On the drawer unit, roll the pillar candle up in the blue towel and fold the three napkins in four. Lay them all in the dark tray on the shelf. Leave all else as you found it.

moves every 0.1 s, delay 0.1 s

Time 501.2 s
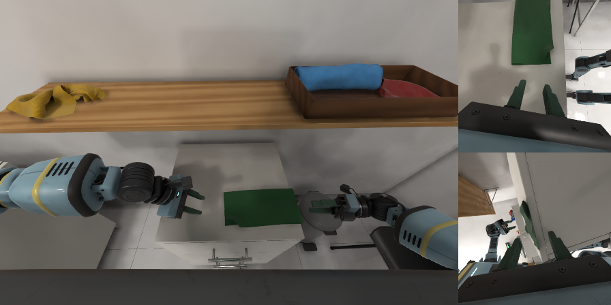C549 R576644304404526508526597500055e634586236 L478627298553585508486518403036e376560270 E500549

R500500500 L525508495499511511500
L525508495498511511500
L525508496498511511500
L525508496498511511500
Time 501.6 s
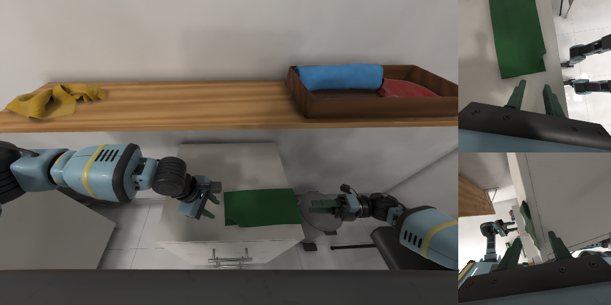C549 R576643304404526508526597500055e634586236 L489630296539592498467511406036e392559284 E500549

L524508496499511511500
L524508496499511511500
L523508496499510510500
L515512498499506507500e531501508
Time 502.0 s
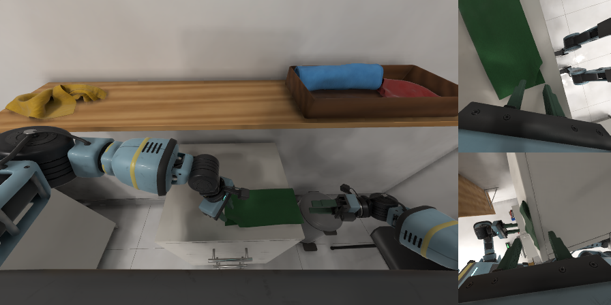C549 R576643304404526508526597500055e634586236 L500634294522597490451503413036e411559294 E500549

L506517501
L501520502
L500519502
L500514502
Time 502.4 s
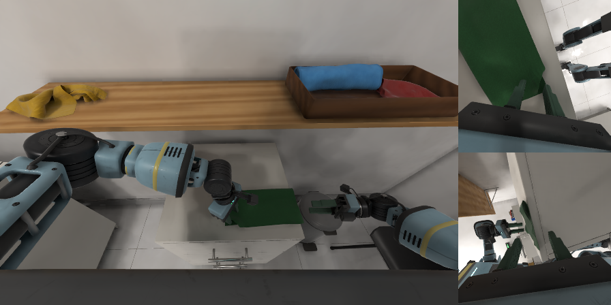C549 R576644304404526508526597500055e634586237 L502641295517598489448500415036e420562296 E500549

L501510500
L501505500
hold
hold
hold
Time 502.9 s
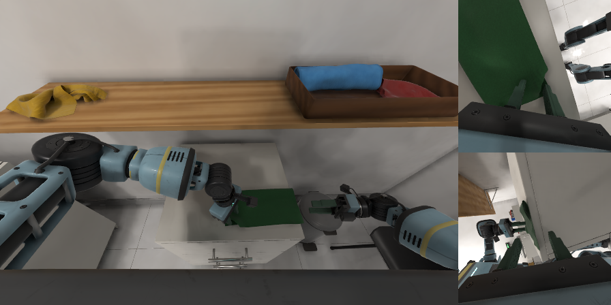C549 R576644304404526508526597500055e634586237 L503645295518598489448500415036e421564295 E500549

L500501501500500500494
L501501503
L502501504500500500494
L502501504
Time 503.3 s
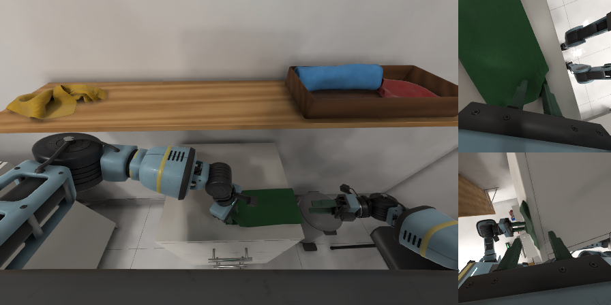C549 R576644304404526508526597500055e634586237 L503645296518598489448500415024e421564295 E500549

L502501503500500500494
L502501503
L502501504500500500494
L502501504
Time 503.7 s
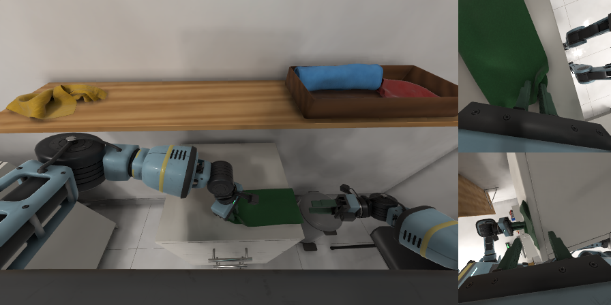C549 R576644304404526508526597500055e634586237 L504645297518598489448500415012e422565295 E500549

L502501503500500500497
L502501503
L501500502500500500497
L501500501
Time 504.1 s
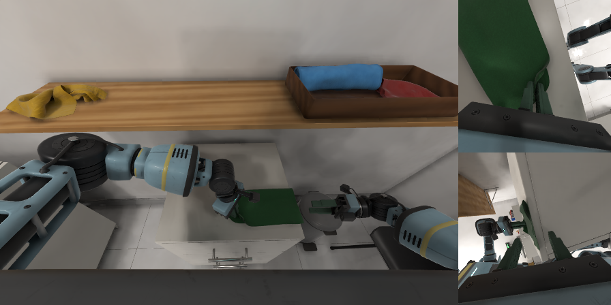C549 R576644304404526508526597500055e634586237 L505645299518598490448500415003e423565296 E500549

L501495501
L501490501
L501487502500500500497
L501486502e500490502
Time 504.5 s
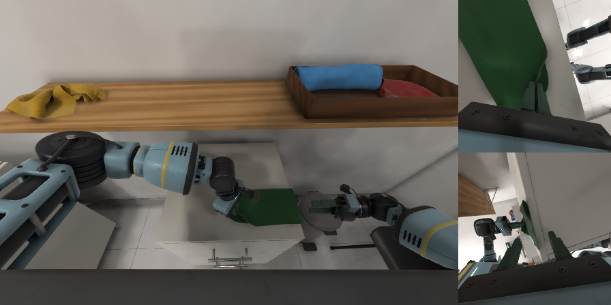C549 R576644304404526508526597500055e634586237 L505641299518598489448500415002e423563296 E500549

L502484503e500488503
L503484504499500500504e500490502
L503483504e501491502
L502484504500500500500
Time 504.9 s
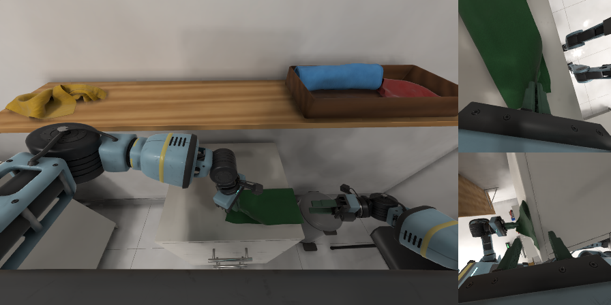C549 R576644304404526508526597500055e634586237 L506635301518598489448500415003e423559297 E500549

L501490502
hold
hold
hold
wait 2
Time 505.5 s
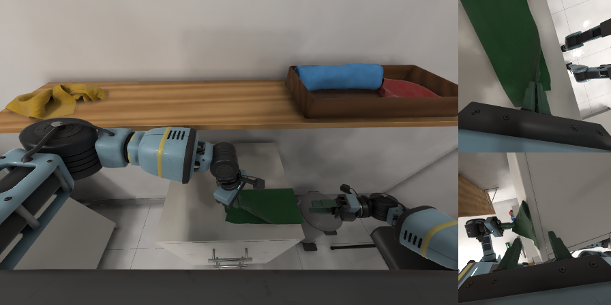C549 R576643304404526508526597500055e634586236 L506631301518598489448500415003e423557297 E500549

L500498499
L499496499500500500518
L499494498
L499494498500500500532
L499493498
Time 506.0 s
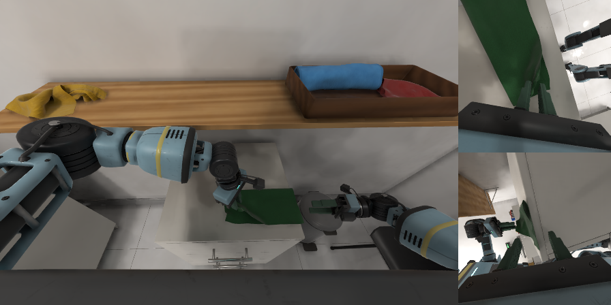C549 R576643304404526508526597500055e634586236 L506630301518598489448500415021e422556297 E500549

L498493499
L499494499
L500495500
L500495500
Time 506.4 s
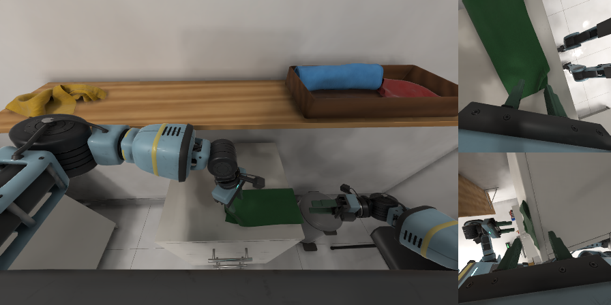C549 R576643304404526508526597500055e634586236 L505627300518598489448500415040e421554297 E500549

L500496500
hold
hold
L500500500
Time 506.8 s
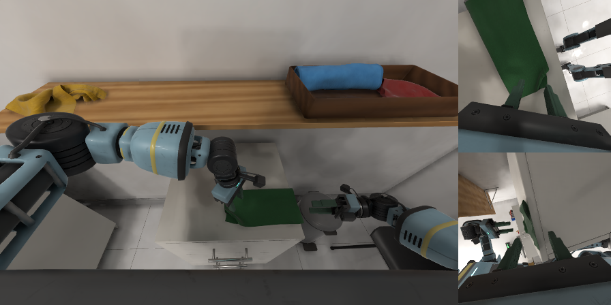C549 R576643304404526508526597500055e634586236 L505626300518598489448500415040e421554297 E500549

hold
L500500499500499500500
L500501498501493499500
L499501496502487498503
L499502495503485498500
L499502495503484498500e494498499
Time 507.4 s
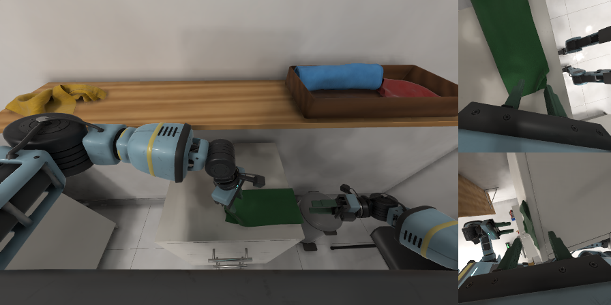C549 R576644304404526508526597500055e634586236 L505626299520598493457502410043e420554297 E500549

L499502495503484498500
L499501495503484498503
L499501495503484498500
L498502496503484498500
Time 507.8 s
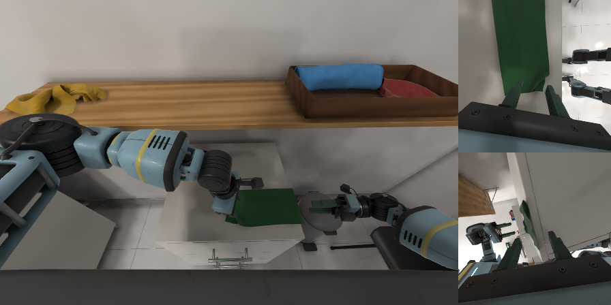C549 R576643304404526508526597500055e634586236 L505626297524597504482508402046e417554296 E500549

L498502496503484498500
L498502495502483498503
L498501495502483498500
L498502495503484498500
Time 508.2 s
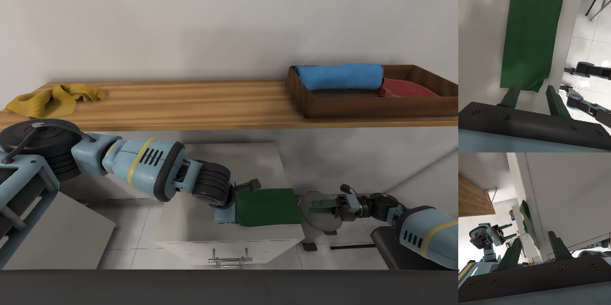C549 R576643304404526508526597500055e634586236 L504627295525596514508513401049e416558295 E500549

L498502495503484498500
L498502495503484498503e504507499
L498501496503484498500
L498501495503484498500
